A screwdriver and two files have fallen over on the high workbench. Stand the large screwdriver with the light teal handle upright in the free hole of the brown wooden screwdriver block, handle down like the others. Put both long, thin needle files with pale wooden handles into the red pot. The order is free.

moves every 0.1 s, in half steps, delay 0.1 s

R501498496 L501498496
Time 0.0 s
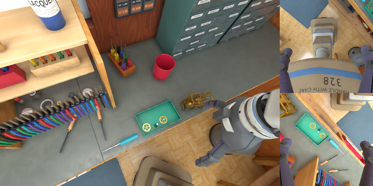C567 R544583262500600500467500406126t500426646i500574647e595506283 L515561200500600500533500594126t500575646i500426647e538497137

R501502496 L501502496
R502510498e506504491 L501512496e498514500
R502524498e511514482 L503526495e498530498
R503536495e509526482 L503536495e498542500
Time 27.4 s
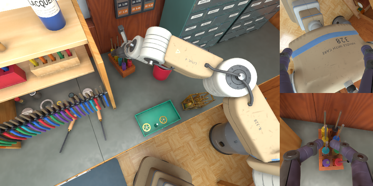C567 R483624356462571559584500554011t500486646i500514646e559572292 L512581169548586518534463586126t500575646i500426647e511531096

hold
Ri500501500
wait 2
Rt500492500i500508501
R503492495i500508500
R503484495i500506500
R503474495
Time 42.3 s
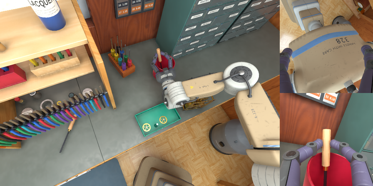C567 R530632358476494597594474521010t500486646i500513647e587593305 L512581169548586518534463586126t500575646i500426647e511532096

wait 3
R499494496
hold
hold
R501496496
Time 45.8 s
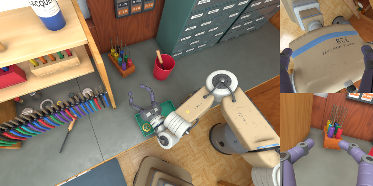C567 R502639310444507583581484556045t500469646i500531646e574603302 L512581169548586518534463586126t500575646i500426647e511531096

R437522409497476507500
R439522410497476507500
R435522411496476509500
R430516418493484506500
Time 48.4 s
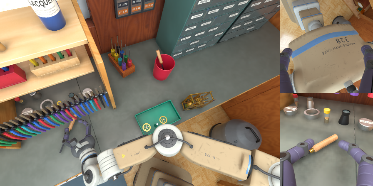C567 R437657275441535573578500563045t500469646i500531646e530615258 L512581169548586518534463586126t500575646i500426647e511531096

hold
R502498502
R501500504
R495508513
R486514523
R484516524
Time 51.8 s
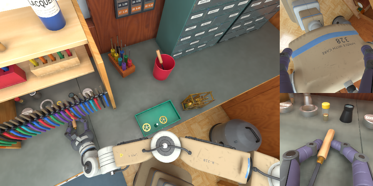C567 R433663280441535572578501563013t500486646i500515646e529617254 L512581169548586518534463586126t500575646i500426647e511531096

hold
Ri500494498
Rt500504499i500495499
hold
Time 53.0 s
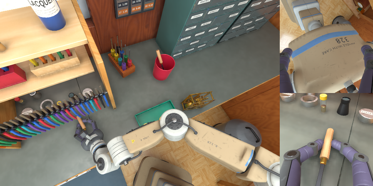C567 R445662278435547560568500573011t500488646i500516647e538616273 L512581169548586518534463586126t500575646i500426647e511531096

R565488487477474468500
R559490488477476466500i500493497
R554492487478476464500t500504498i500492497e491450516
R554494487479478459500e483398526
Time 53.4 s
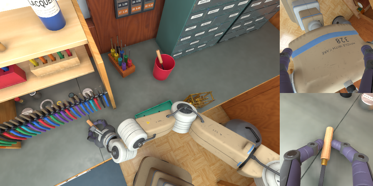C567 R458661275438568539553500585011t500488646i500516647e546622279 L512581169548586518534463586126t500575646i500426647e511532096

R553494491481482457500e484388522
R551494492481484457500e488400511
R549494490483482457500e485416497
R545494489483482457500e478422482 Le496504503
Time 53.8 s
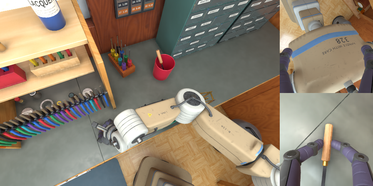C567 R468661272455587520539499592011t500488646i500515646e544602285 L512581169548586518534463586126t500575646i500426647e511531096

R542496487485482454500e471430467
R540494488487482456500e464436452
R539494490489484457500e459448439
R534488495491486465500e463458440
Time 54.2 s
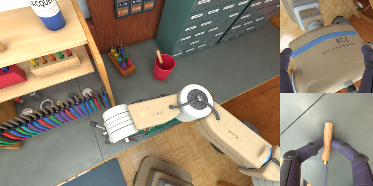C567 R478661270483598505526499597011t500488646i500515646e540587280 L512581169548586518534463586126t500575646i500426647e511531096

R527480503493490477500t500504499i500494498e477466456
R519468513497494495500e500466490
R512462518502496508500e522468520
R507470515502498510500e520476518
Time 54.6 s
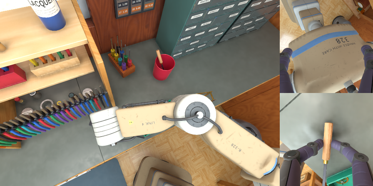C567 R483658271499600500518500598011t500488646i500515646e536579273 L512581169548586518534463586126t500575646i500426647e511531096

R506484507e509484504
R502492502e502494498
hold
hold
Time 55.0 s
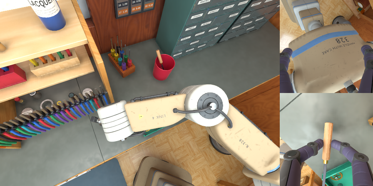C567 R484654273495600501517500598011t500488646i500515646e540574276 L512581169548586518534463586126t500575646i500426647e511531096

hold
hold
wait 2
R503498495
hold
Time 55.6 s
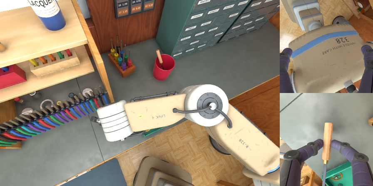C567 R484654273495600501518500598011t500488646i500515646e540574276 L512581169548586518534463586126t500575646i500426647e511531096

hold
hold
R504496499500500502500
R509494502499502506500
R524486516498504513500e544488544
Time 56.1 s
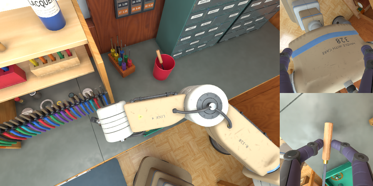C567 R484654273495600501517500598011t500488646i500515646e540574276 L512581169548586518534463586126t500575646i500426647e511531096

R542478528497506523500e582478573
R564468542493510536500e630488600
R580460553489514547500e673516610
R588456560486514552500e697548595
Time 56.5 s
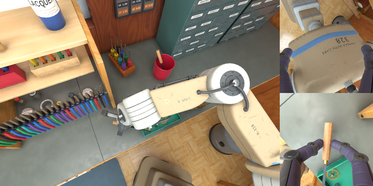C567 R491650278479598500522505597011t500488646i500515646e558571291 L512581169548586518534463586126t500575646i500426647e511531096

R590456561484514552500
R590456561482514553500
R586456562484514552500
R576456564489510547500i500493498
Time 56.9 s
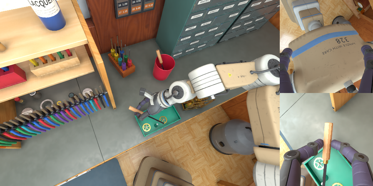C567 R508640292442582494526525593011t500488646i500515646e601585305 L512581170548586518534463586126t500575646i500426647e511531096

R565454568497508544500
R546450578508504537500
R529450584519500531500i500494498e545540472
R515460564518500519500i500495498e520522486
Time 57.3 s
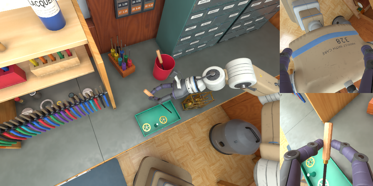C567 R521630307419559496521535591011t500488646i500515647e629603297 L512581169548586518534463586126t500575646i500426647e511532096

R508474539513500512500
R506478527510500508500
R505480525509502506500
R508480527511502506500e513478495
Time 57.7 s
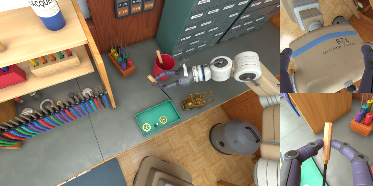C567 R523624318413550502517527595011t500488646i500515647e632606295 L512581169548586518534463586126t500575646i500426647e511532096

R508480527512502508500e525448493
R506478531512500508500e525428491
R505474534512500510500e516424491
R505474536514500509500e509430492
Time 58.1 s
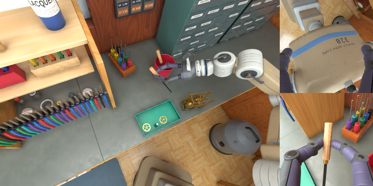C567 R524620325411545506517520597011t500488646i500515647e636597294 L512581169548586518534463586126t500575646i500426647e511532096

R507476535514502509500e501442494
R508474539515502511500e497446495
R509462555522502516500e485444499
R513454573528502519500e478448502
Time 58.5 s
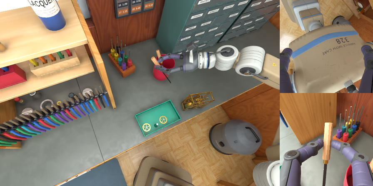C567 R525615333408538511516511598011t500488646i500515647e637583292 L512581169548586518534463586126t500575646i500426647e511532096

R512458567526502515500e475468507
R508466549519502513500e478488511
R506478527510502508500e485494507
R504488511505502505500e491494504
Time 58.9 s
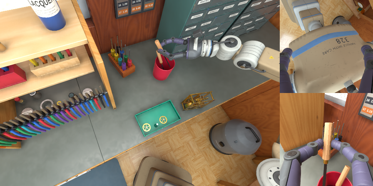C567 R527607347405526517516496599011t500488646i500515647e632576293 L512581169548586518534463586126t500575646i500426647e511532096

hold
hold
hold
hold
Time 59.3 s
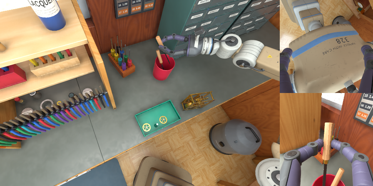C567 R527605349404523518517494598011t500488646i500515647e631574293 L512581169548586518534463586126t500575646i500426647e511532096

hold
R499496496
hold
hold
R501496496
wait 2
R503500495
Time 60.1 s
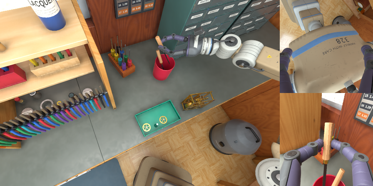C567 R527605349404523518517495598011t500488646i500515647e631575293 L512581169548586518534463586126t500575646i500426647e511532096

R505508495500500502500
R507526496502500508500
R511544496504500511500e490522512
R513554495505500513500e481524518
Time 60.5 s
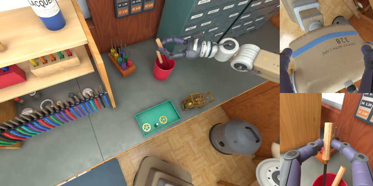C567 R528610349404520518518494598011t500488646i500515647e631576294 L512581169548586518534463586126t500575646i500426647e511532096

R515558495503500514500e479530518
R515560495503500514500
R515560495503500514500
R513558495503500514500
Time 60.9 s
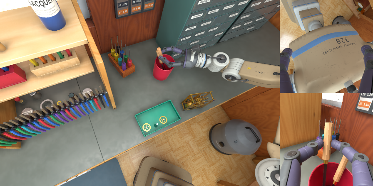C567 R531623349402511519518494598011t500488646i500515647e628582297 L512581169548586518534463586126t500575646i500426647e511532096

R509550494502500512500
R503536495502500508500
R497524496
R497512496
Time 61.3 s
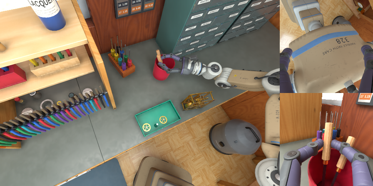C567 R532633348402504519518494598011t500488646i500515646e623592300 L512581169548586518534463586126t500575646i500426647e511532096

R499504496
hold
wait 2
Rt500502499i500497499
Rt500501500i500499500
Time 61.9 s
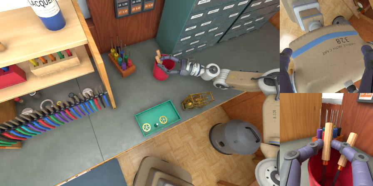C567 R532634348402503519519494598011t500488646i500515647e621593301 L512581169548586518534463586126t500575646i500426647e511532096

Rt500498500i500502500
Rt500496500i500504500
Rt500492500i500506500
R502496498
Ri500501500
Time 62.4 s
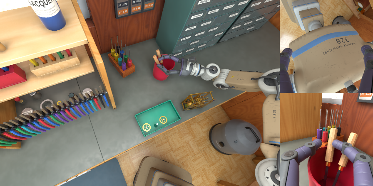C567 R532634348402503519519494598021t500482646i500520647e621593301 L512581169548586518534463586126t500575646i500426647e511532096

Rt500499500
hold
hold
hold
R504494497
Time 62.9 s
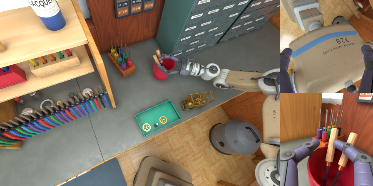C567 R532634348402503519519494598024t500479647i500520647e621594301 L512581169548586518534463586126t500575646i500426647e511532096

R507492496
R517486493
R527480491
R535474491
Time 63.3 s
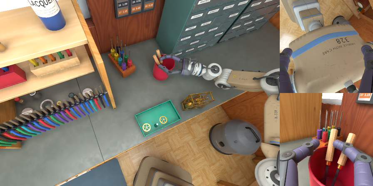C567 R534633348402504519519494598024t500479647i500520647e622592301 L512581169548586518534463586126t500575646i500426647e511532096

R539472490
R541464490
R541456490
R541452490
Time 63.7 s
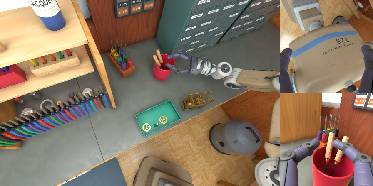C567 R542627346402504519519494598024t500479647i500520647e627586298 L512581169548586518534463586126t500575646i500426647e511532096

R539452490
R529464492
R515480495
hold
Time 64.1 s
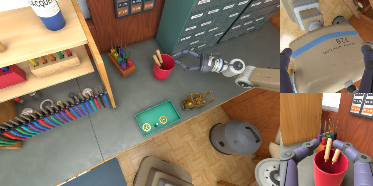C567 R549619345402504519519494598024t500479647i500520647e631579294 L512581169548586518534463586126t500575646i500426647e511532096

hold
hold
hold
hold
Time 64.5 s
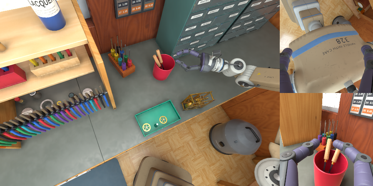C567 R549619345402504519519494598024t500479647i500520647e632579294 L512581169548586518534463586126t500575646i500426647e511532096

hold
hold
hold
hold
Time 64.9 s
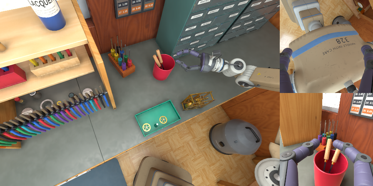C567 R549619345402503519519494598024t500479647i500520647e632579294 L512581169548586518534463586126t500575646i500426647e511532096

hold
hold
hold
hold
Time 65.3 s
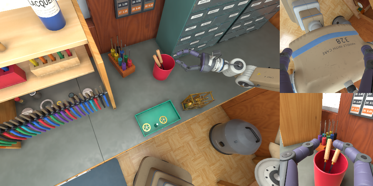C567 R549619345402503519519494598024t500479647i500520647e632579294 L512581169548586518534463586126t500575646i500426647e511532096

done
